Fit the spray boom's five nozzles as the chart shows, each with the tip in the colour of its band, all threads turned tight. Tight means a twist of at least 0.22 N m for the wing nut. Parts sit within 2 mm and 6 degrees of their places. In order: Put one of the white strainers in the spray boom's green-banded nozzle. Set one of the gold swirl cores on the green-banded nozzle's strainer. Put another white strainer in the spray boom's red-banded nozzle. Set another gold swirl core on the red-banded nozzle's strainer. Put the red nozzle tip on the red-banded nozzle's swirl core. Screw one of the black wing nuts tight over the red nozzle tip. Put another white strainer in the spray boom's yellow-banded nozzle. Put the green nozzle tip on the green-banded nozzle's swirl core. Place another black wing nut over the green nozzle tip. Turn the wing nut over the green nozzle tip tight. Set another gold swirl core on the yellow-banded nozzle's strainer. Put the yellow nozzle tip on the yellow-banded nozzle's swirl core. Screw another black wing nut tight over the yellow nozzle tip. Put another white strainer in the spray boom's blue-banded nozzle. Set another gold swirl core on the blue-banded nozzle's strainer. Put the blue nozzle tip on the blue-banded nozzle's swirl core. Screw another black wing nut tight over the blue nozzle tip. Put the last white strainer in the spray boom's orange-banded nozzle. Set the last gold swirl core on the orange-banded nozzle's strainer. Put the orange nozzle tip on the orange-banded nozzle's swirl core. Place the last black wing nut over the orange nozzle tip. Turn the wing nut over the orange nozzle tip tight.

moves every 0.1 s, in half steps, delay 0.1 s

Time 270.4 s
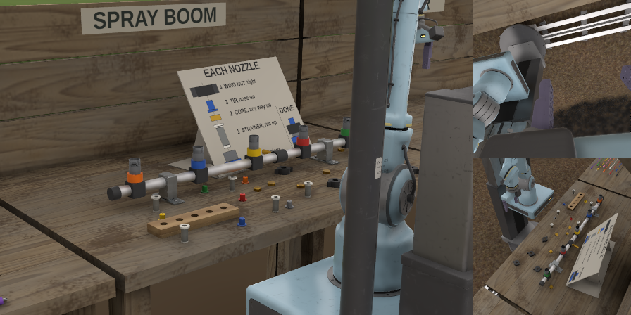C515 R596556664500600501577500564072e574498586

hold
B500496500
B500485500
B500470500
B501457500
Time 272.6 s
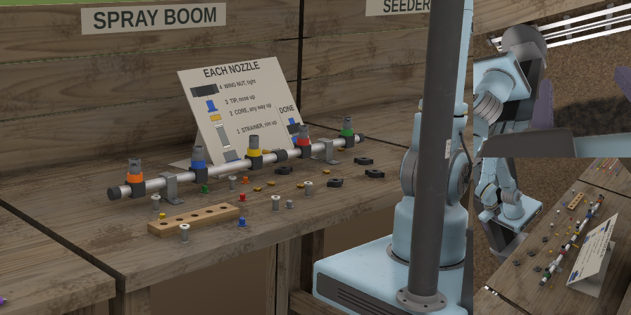C515 R627554692500600501577500564066e607497614

R414530468
R408538466
R406544467
R408546466
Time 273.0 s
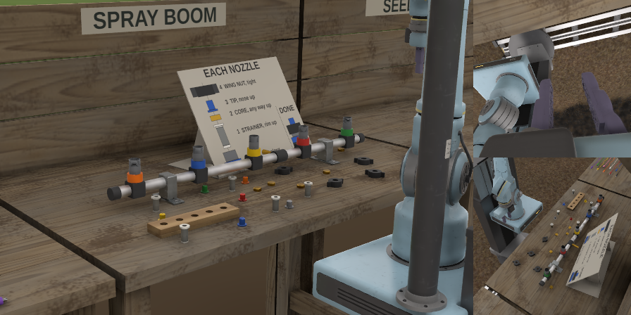C515 R607561685500600501577500564032e600496606

R410546466
R409548468
R408550468500498500500
R409554468
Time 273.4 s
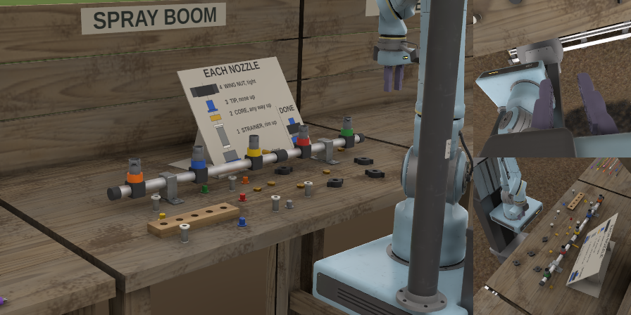C515 R587572678500600501577500564028e595495601

R412554467
R412554467
R411556469
R415558470
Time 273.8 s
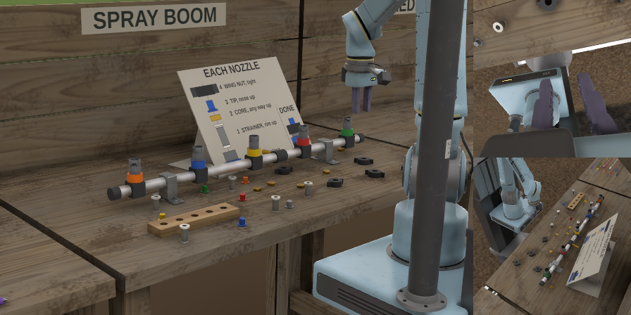C515 R568583671500600500577500564028e594495602

R415564470
R417566471e502510573
R423572473e495516585
R433574474500500500500
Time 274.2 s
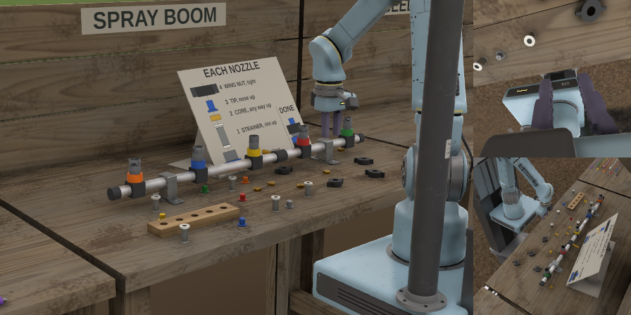C515 R550597665500600500577500564028e594497614

R446572479
R464564487
R481548493
R493532495
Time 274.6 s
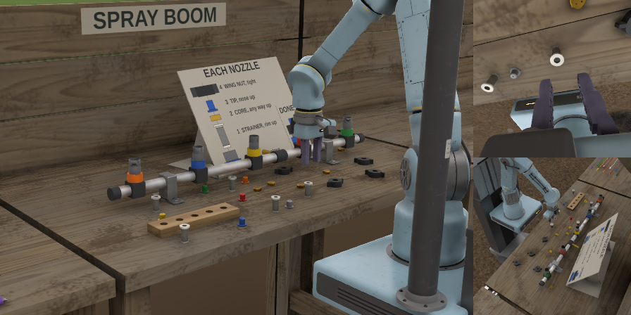C515 R540612661500600500576500564028e589502631

R501516498
hold
R499500502
hold
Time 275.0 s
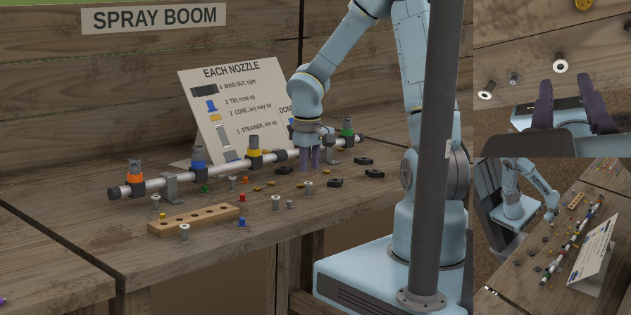C515 R540615660500600500577500564028e587503635

R500502500
R501518498
R501534498
R500536500
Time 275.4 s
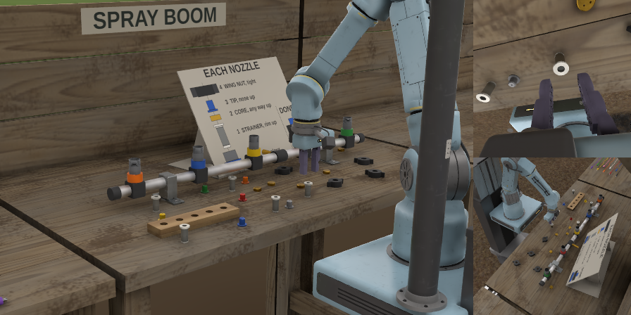C515 R540618660500600500577500564028e586504636

R501528498
R502520501
R503514503
hold
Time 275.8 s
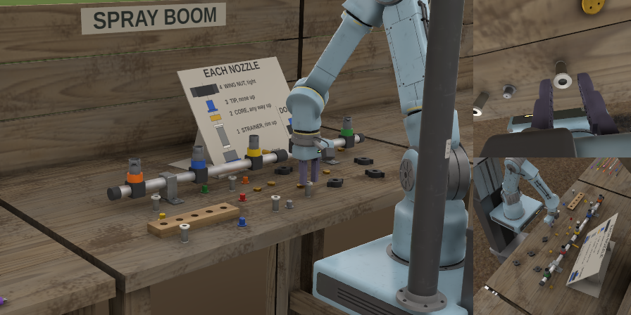C515 R540623660500600500577500564028e583506640

hold
R500500500500500500488
R500500500
hold
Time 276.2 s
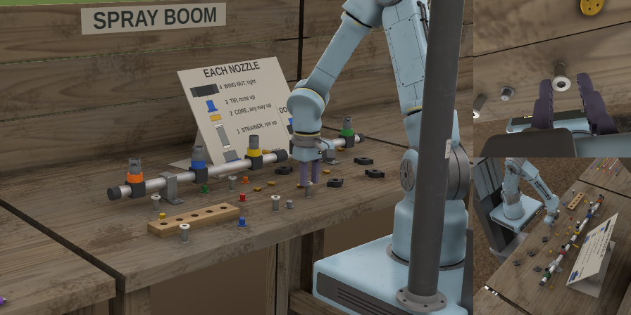C515 R540624661500600500577500564027e583507641

hold
R500500500500500500492
hold
R500496500
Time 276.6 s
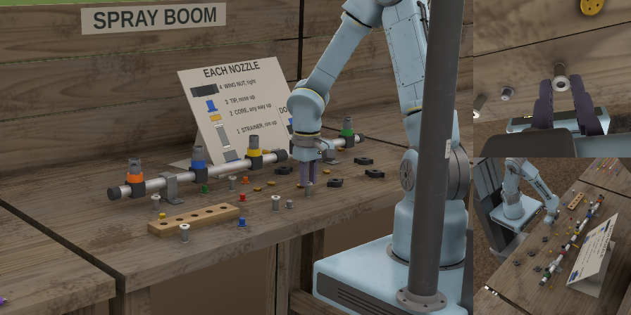C515 R540624661500600500577500564019e583507641

R501484503
R504468508
R510450525
R516440544
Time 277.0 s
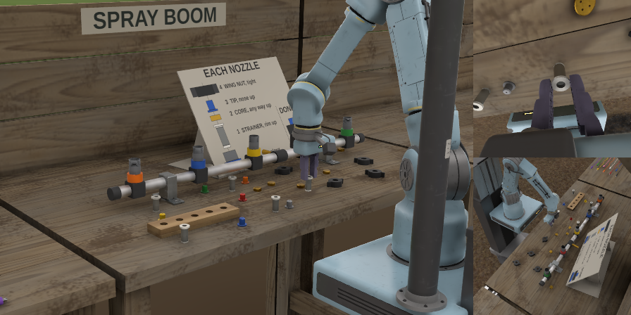C515 R541619662500600500577500564019e585505639

R525440566e541492491
R532446579
R535456588
R533464588
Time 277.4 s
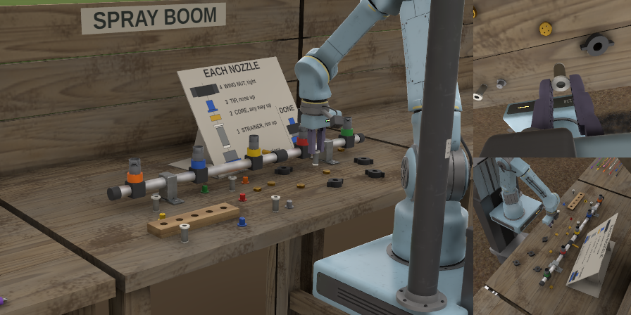C515 R547606677500600500577500564019e593503636

R536470591
R537472594
R535474593
R535476593
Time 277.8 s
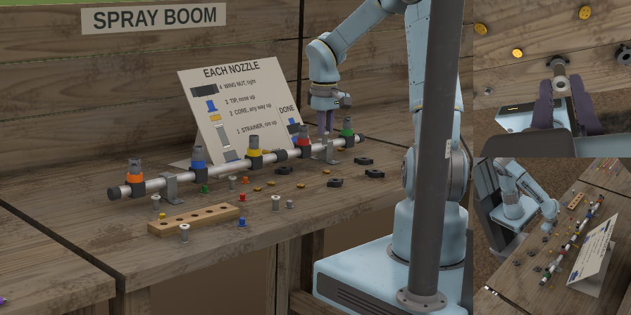C515 R553600694500600500576500564019e598506642

R536478595e521530550
R537480594
R537480594
R536480595501500498500
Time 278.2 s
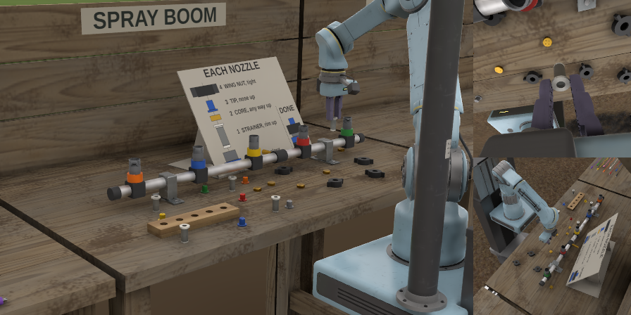C515 R562595717500600500576500564019e602512652

R535484595
R536486597
R535486593
R532490590
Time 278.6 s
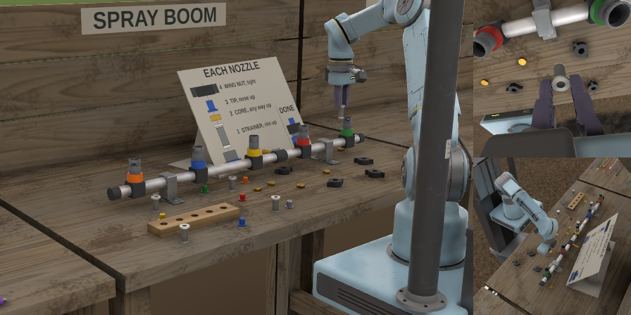C515 R570591738500600500576500565019e603521664

R530496578
R524502566
R516506544
R508510524
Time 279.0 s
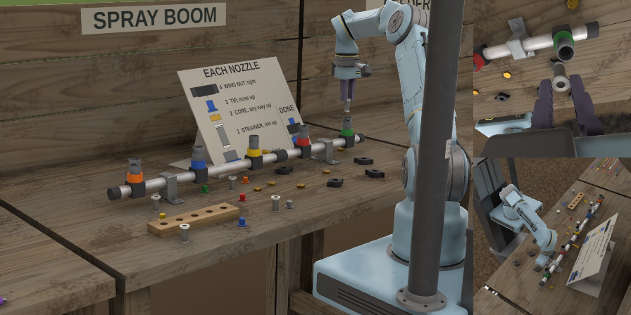C515 R576590752500600500576500564019e601533675

R503506510
R501502503
hold
hold
R500500500
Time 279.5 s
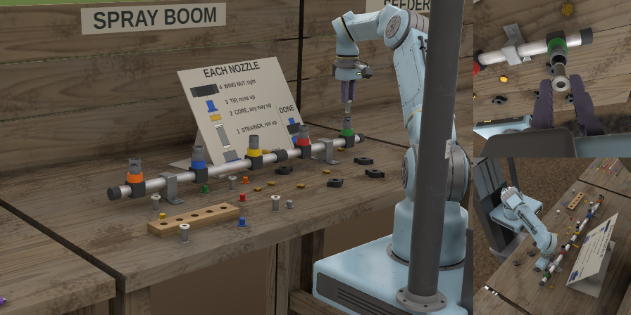C515 R577591755500600500577500564019e600536678

R500502500
R500512500
R501524498
R503532499e513508507
R502530501
